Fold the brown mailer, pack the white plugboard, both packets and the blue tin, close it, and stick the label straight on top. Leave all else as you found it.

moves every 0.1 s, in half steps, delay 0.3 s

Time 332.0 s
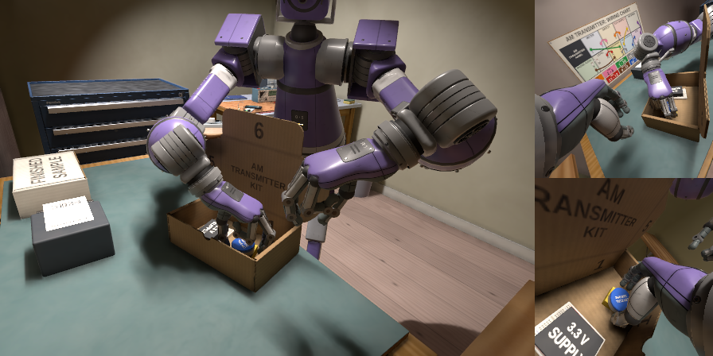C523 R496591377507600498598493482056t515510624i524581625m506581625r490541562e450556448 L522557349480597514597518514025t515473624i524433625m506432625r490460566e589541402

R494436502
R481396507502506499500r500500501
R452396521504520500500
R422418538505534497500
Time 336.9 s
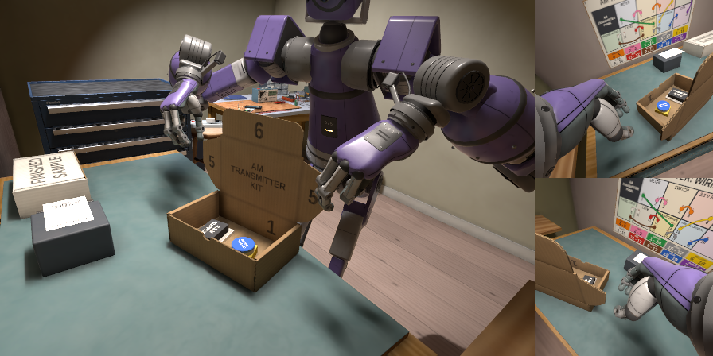C523 R460555429531594484440506420029t515525624i524568625m506569625r490541566e442548519 L536554362481595525576499565027t515474624i524432625m506432625r490460566e628542386

Rt500503500i500499500m500498500 L502502515
Rt500499500i500501500m500501500
hold
hold
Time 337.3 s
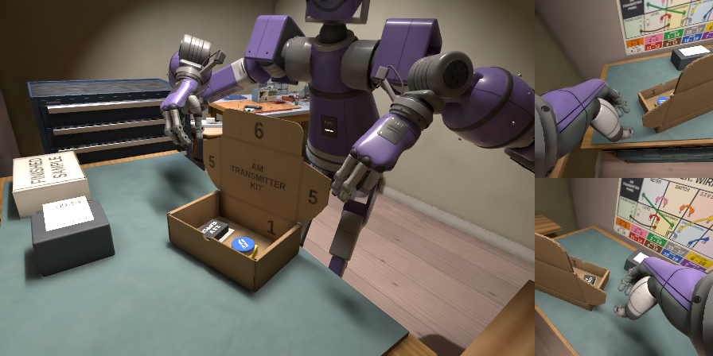C523 R460555429531594485441507420027t515526624i524568625m506568625r490540566e442547519 L540555371476594525560494580027t515474624i524432625m506432625r490460566e634539389

hold
hold
L498500501
hold
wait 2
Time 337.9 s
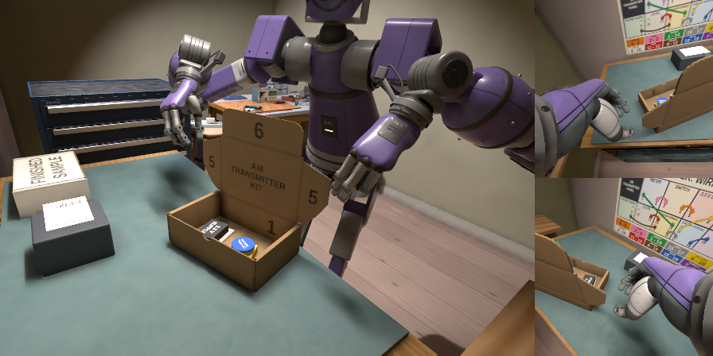C523 R460555429531594485441507420028t515525624i524569625m506569625r490541566e442547519 L539555370476594525560493580027t515474624i524432625m506432625r490460566e634539389

R519506485t500504500i500495500m500495500 L482504516502498499500t500495500i500505500m500505500
R541510471 L464508533502496499500
R552512462500498500500t500504500i500495500m500495500 L453512537501494502500i500505500m500505500
R547510465t500504500i500495500m500495500 L456512535501494502500t500496500i500505500m500505500
R529506479i500495500m500495500 L475506523i500505500m500505500
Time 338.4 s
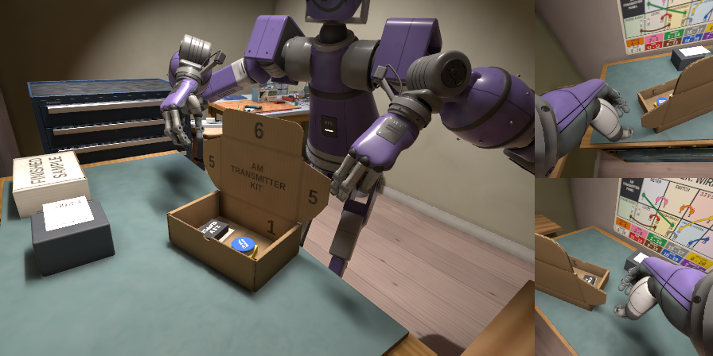C523 R463556428531594485441507420025t515527624i524566625m506566625r490541566e442550514 L537555373477594526559493580023t515472624i524434625m506434625r490460566e630542387

Rt500503500i500495500m500495500 Lt499497500i500505500m500505500
Rt500504500i500495500m500495500 Lt499496500i500505500m500505500
Ri500495500m500495500 L500500500i500505500m500505500
Rt500504500i500495500m500495500 Lt500496500i500506500m500506500
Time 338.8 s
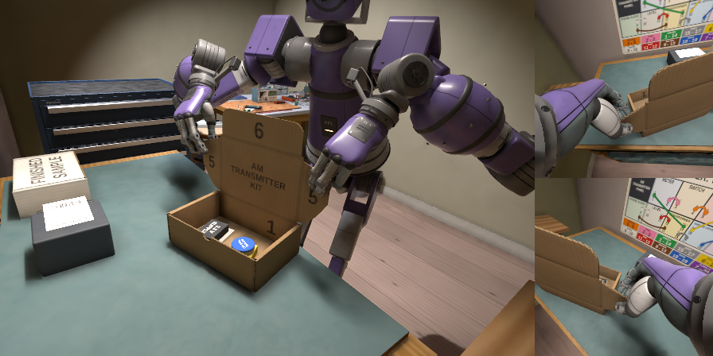C523 R471557422531594485441507419015t515531624i524561625m506561625r490541566e443553506 L530557379475593526557493582013t516468624i524440625m506439626r490460566e623546385

R499502498500496500500t500504500i500494500m500495500 L499500498500504500500t500496500i500506500m500506500
R496500490499480506500t500504500m500496500 L493500493494520499500t500496500
R494500483496464509500t500502500 L485500488490538499500t500497499i499502499m500502499
R492500477495454510500t500505498i499497498m500498498 L480500484488548500500t501491497i498504498m500503498r500500498
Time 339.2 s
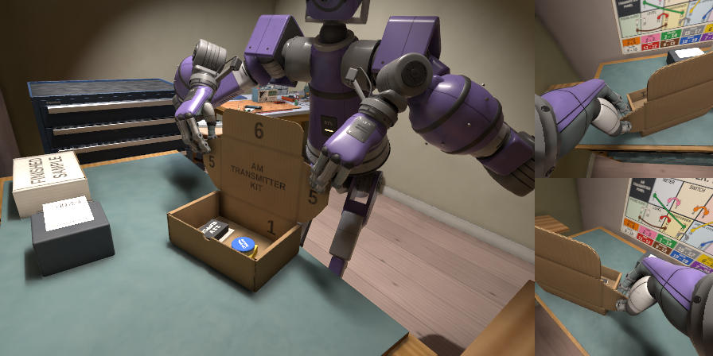C523 R471557422531594485441507419004t515535624i524554626m506554626r490541566e443553506 L530557379475593526557493582002t515464624i524446626m506446626r490460566e623546385

R492500477495452510500t501512496i498495498m500496497r500500497 L479500485488550503500t502485494i498507497m499505496r500500497
R497500476495452510500t502517494i498493497m499494496 L478500488488548503500t502484494i498508497m499506497
R499500477492452510500r500500497 L479500492488548503500t502484495i498509497m499506497r500500497
R504500476491452508500i498492497m499495498r500500497 L476500496489548505500t503484494r500500497
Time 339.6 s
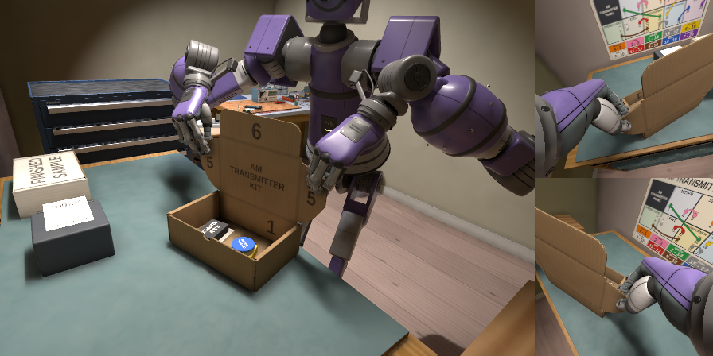C523 R469557419529595491464502407000t515536624i524551625m506550625r490541566e442551506 L527557376482595525576497564000t515463624i524448626m506449625r490460565e621546384

R507500477491452508500t503517494 L476500499488550508500
R511500476490452506500m500496498r500500497 L474500500488548508500i498506497r500500497
R514500477490452506500i499494498r500501497 L475500502490548506500
R517500478488452508500 L475500506491548508500m500507496r500499497
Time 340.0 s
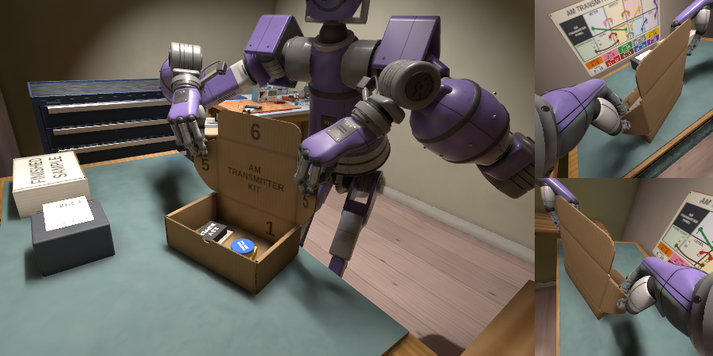C523 R469557414524597495498496400000t514536624i523550625m505549624r490541562e441551502 L523557374488597522594504534000t513463624i524450625m506449625r490460561e616547382

R519502478489452505500i499495498r500501497 L475500509492548510500
R521504477489456502500 L473502513494546509500i499504499m500509496r500499498
R519508474492460498500 L469506510496542509500
R504518469499474491500i499497499m499492496r500501499 L466516495505530504500
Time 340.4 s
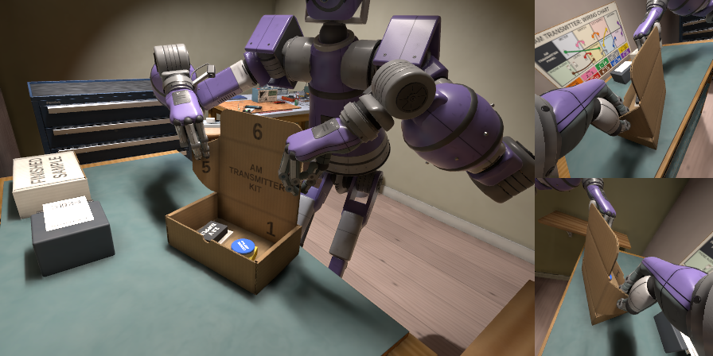C523 R471557410520598495532489406000t514536624i524549625m506550625r490542558e442551496 L518557375489598519599511500000t513462624i523451624m506448626r490459558e609548379

R486530464507486486500 L469528477515516498500t506484494i500502499m498512493r500499499
R477538460513494480500t507516494i499498499m499489494 L468536466523508495500
R474544462517494475500 L471544462531506492500
R474552467522494467500 L474550462537506488500t508484495i499501500r500499500
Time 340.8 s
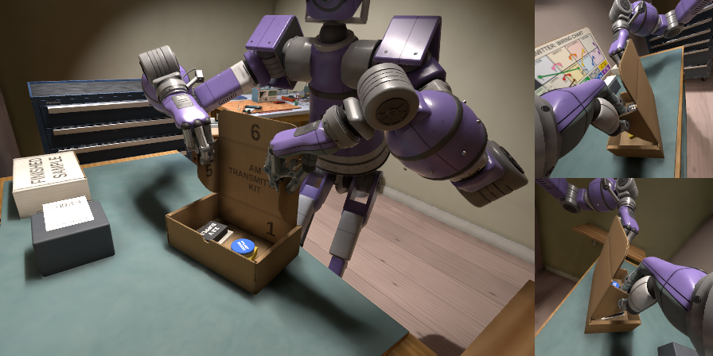C523 R472559404524597497552484416000t512537624i523548625m506553626r490542556e444552487 L512558375490597522595516474000t512462624i523453624m508446627r490458557e599550378

R474556471526494462500 L477554465544506486500
R476560477527494461500 L484558468546506487500
R479558482526494462500t507514496m500488493 L490558473544506486500t508485495i499503498m498514492
R489540490517496475500 L496538486528504492500
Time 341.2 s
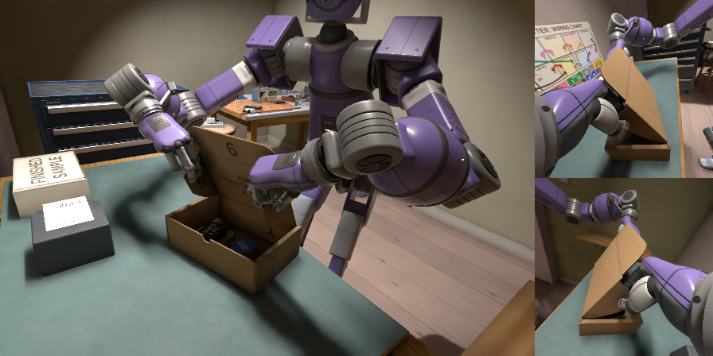C523 R467567397543590510553484417000t513538623i523549625m505553626r490543556e447552476 L507566367498590544595516473000t512462623i523452625m507446627r490457556e585550377

Rt505513496i498494498m500487493
R500506504 L501504502501500497500
hold
Lt506486495m496514491
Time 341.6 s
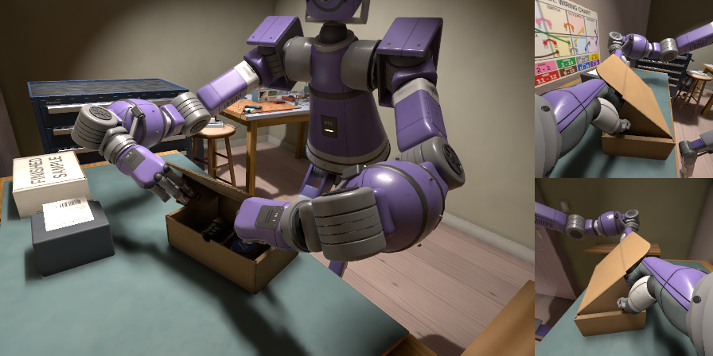C523 R464575394561575524553483417000t515539623i524551625m504553626r490543556e451549466 L505575363505575565595517473000t514461624i523450625m509446627r490457556e574548377

L499502503t505489497i499504499m496512493
Lt501496499i500501499m498504498
Lt500501500i500499500m500499500
Rm503487492 Li500498500m501498500
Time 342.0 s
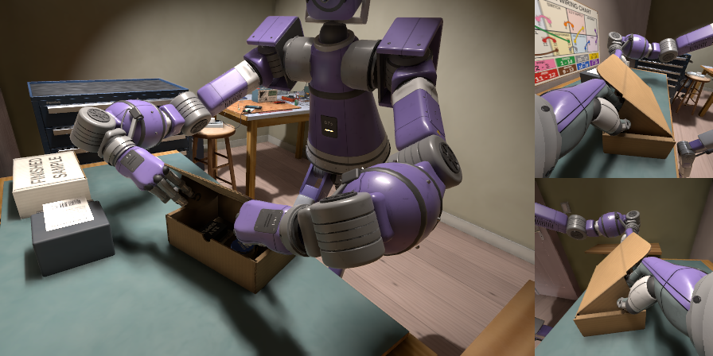C523 R464575394561576524553484417000t514538624i523551626m502553626r490543556e451549466 L505575363506576565595516473000t515461624i523449625m509447626r490457556e573547377

Lt501501500i500498500m501498500
Lt501502500i500497500m501498500
Rt502513495 Lt501505500i500493500m500494499r500501501
Lt501513500i500487500m499488499r500501505
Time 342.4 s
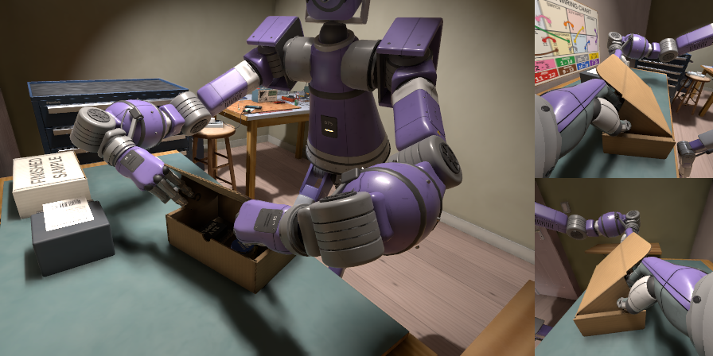C523 R464575394560576524553484417000t515538624i523551626m507553626r490543556e451549467 L505575363506576565595516473002t514463624i523448625m509445627r490457556e574548377

Lt501520499i500483500m499484499r500503507
Lt501523499i500481500m499483499r500502507
Lt500519500i500482500m498483500r500501505
Lt500515500i500482500m498483500
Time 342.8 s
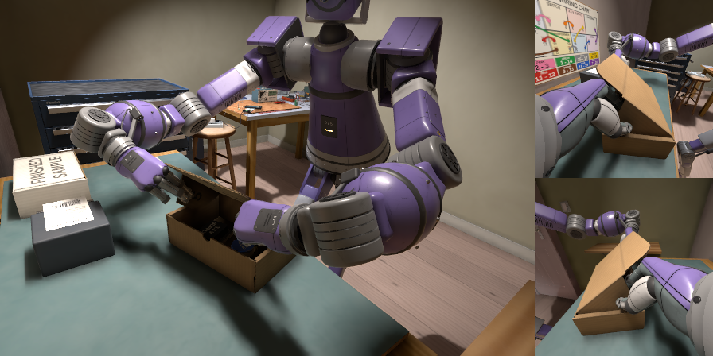C523 R464575394560576524553484417000t516538623i523551626m509552625r490543556e451550467 L505575364506576565595516473020t515472624i523438625m509436626r490458559e574548377

Rt502513496m496487492 Lt500514501i500482500m498483500
Lt500515500i500482500m499483500r500500501
Lt500515499i500483499m500483500
Lm500487500
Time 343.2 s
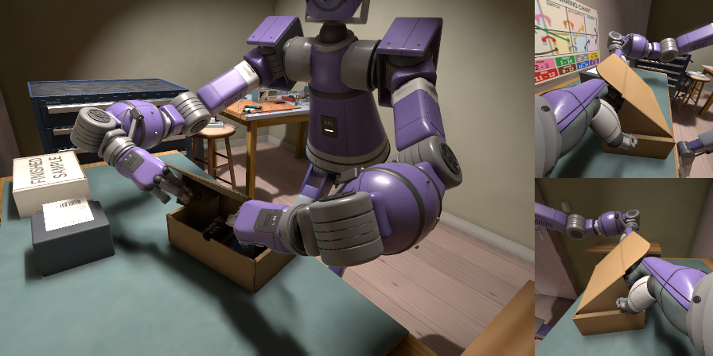C523 R464575394560576524553484417000t516538623i523551626m509552625r490543556e451550467 L505575364506576565595515473065t515495624i523415625m507415625r490460565e574548377

Ri499495498
Li500498500
hold
hold
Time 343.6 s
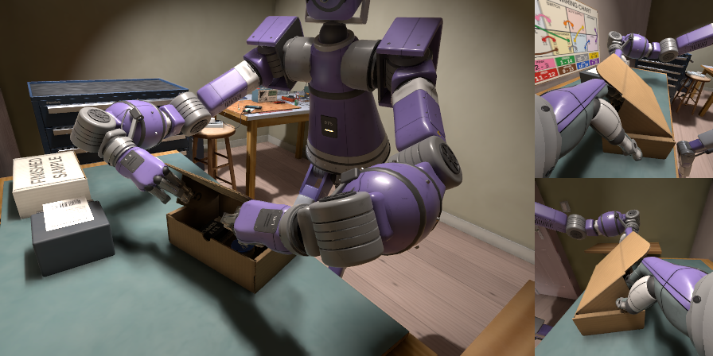C523 R464575394560576524553484417000t516538624i523551626m509552625r490543556e451550467 L505575364506576565595515473096t515512623i523395624m506395626r490460566e574548377

L498498497498498501500
L490488480490496504500
L481476462482494505500
L486472452480490506500
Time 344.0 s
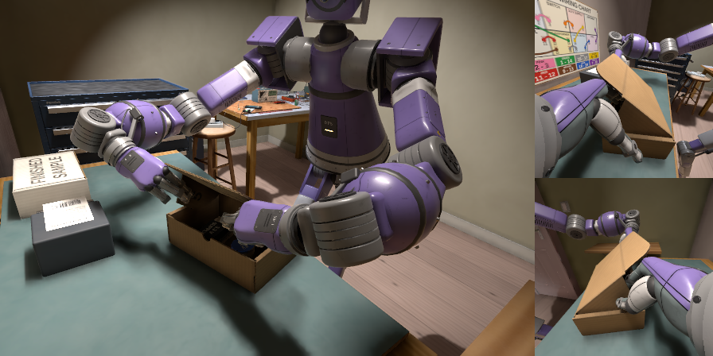C523 R464575394560576524553484417000t516538624i523551625m509552625r490543556e451550467 L505575364506576565595515473096t515513623i523396625m506394625r490460566e574548377

Rt502512496i499496498m496486491 L504478450480490506500
L537486443485488507500
L561488440488486508500
L578484450491484508500
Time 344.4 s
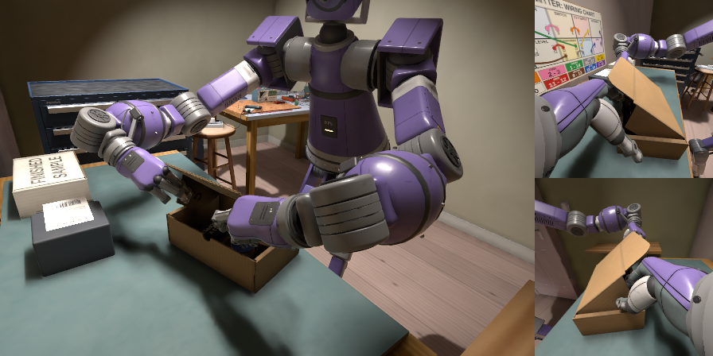C523 R464575394561576524553484417000t516538624i523551625m509552625r490543556e451550467 L503571356500583556596516477096t515513623i523396625m506394625r490460566e573543374

L579474468492484510500
Ri500497499 L577458498497484514500
L570446524495482518500e619522523
L551462550482480521500
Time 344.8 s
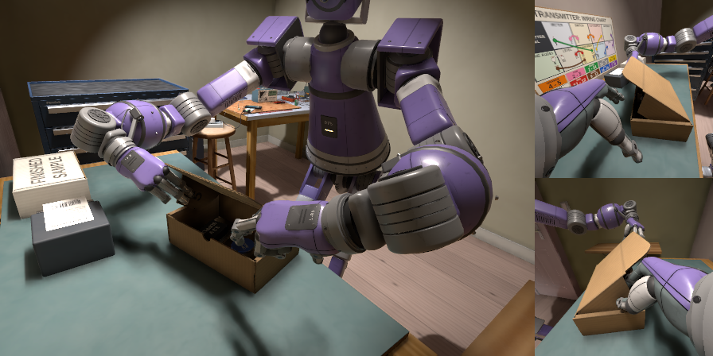C523 R464575394561576524553484417000t516538624i523551625m506552625r490543556e451550467 L515568344490587548597520485096t515513623i523396625m506394625r490460566e587543373

L530486566470478524500
L517504575462478526500
L515506579459476529500e625512581
L506506584459478529500e613504584
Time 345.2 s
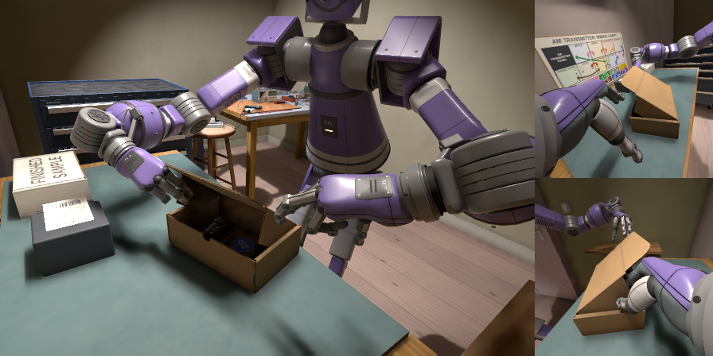C523 R464575394561576524553484417000t516538624i524551625m506552625r490543556e451550467 L527560350472589537595531496096t515513623i523396625m506394625r490460566e612549381

L484508591466482524500
L460514594472486520500
L443516596479488516500e496548543
L433518595484490512500e462576541
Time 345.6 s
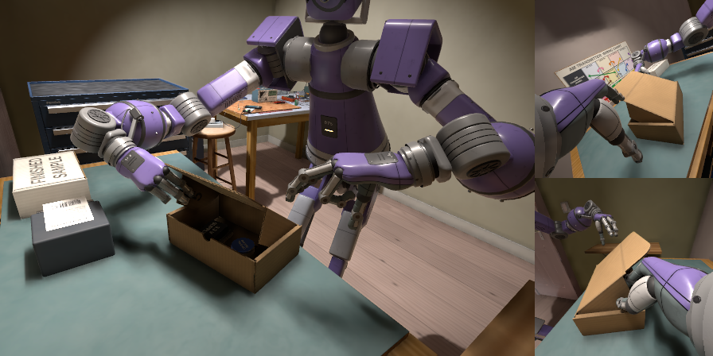C523 R464575395561576524553484417000t516538624i524551625m506552625r490543556e451550467 L528560365452587504588548499096t515513623i523396625m506394625r490460566e634551397

Rt501511496 L427524590487494509500e435594546
L426532578490496506500
L426544562493496504500
L434552545
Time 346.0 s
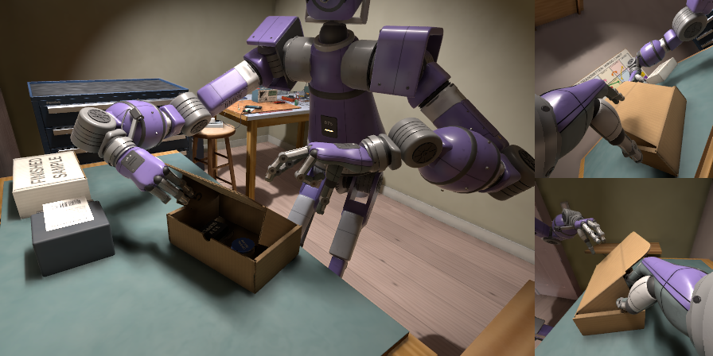C523 R464575394561576524553484417000t516538624i524551625m506552625r490543556e451550467 L518563382444582489583556499096t515513623i523396625m506394625r490460566e632560404

L450550518
L467540500
L482522495
hold
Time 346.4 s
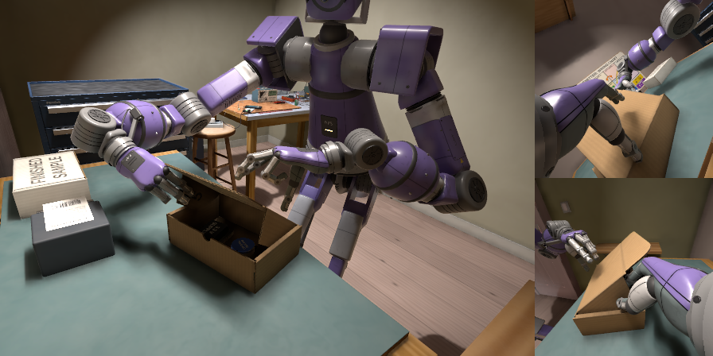C523 R464575394561576524553484417000t515538623i524551625m506552625r490543556e451550467 L501573396441579483581559498096t515513623i523396625m506394625r490460566e615579416

hold
Lt500499500
hold
hold
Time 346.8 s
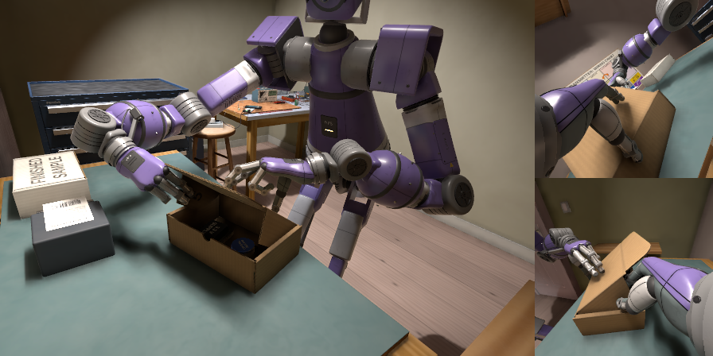C523 R464575394561576524553484417000t515538623i524551625m506552625r490543556e451550467 L498577396442579483581559498096t515512623i523396625m506394625r490460566e613579417

L501502497
hold
hold
hold
Lt499500500
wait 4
Rt501506499i499499500m499493496
Rt500501500i500499500m500499500 Lt499500499
Rt500499500i500501500m500501500 Lt499499499
Rt500498500i500502500m500501500 Lt499498500
Ri500503499m500502499 Lt499496501
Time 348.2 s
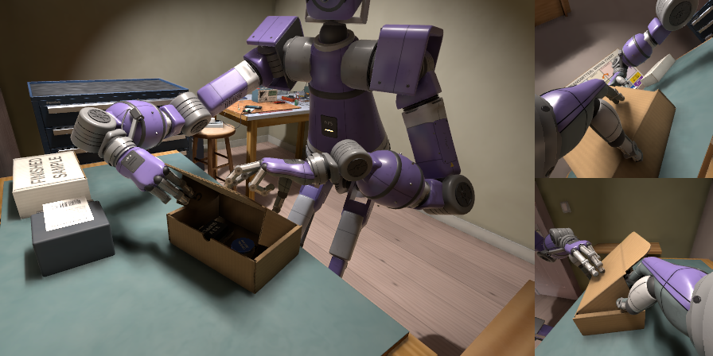C523 R464575394561576524553484417000t515537624i524551626m506553626r490543556e451550467 L498577395442579483581559498096t516512623i523396625m506394625r490460566e613579416

Rt500498500i500503500m500503500 Lt499496501
Rt500490500i500512500m500511499r500499504
Rt500484500i500516500m500515500r500498506
Rt500481500i500517500m500518500r500497507
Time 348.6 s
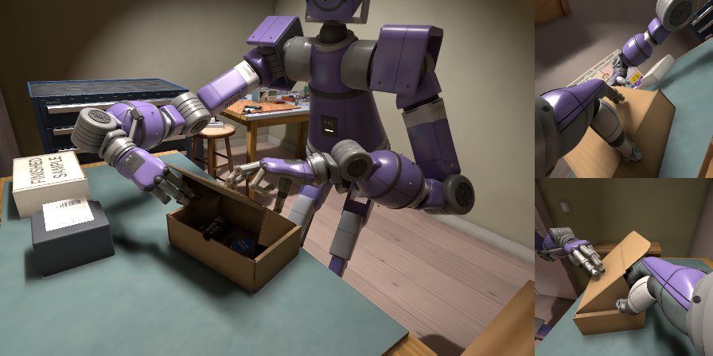C523 R464575394561576524553484417004t515535624i524553625m506555626r490543556e451550467 L498577395442579483581559498096t515511622i523396625m506393625r490460566e613579416

Ri500515500m500514500r500499505
Rt500494500r500500504
Rt500499500 Lm500501500
hold
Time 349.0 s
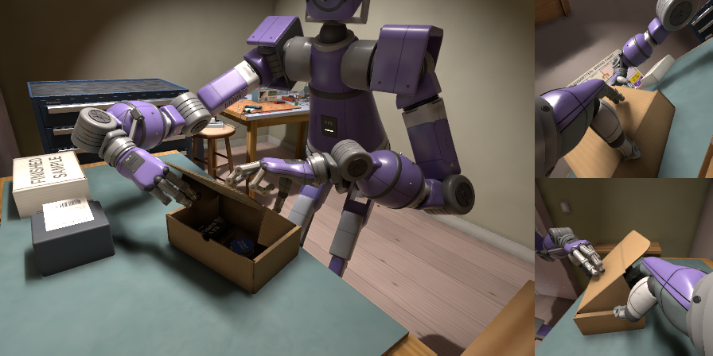C523 R464575394561576524553484417042t515517624i524573625m506574625r490540563e451550467 L498577395441579483581559498096t515509623i523396625m506393625r490460566e613579416

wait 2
Lt500499500
R494494490498502504500
R481482474491504513500
R468474468489506519500
R458474475489508519500
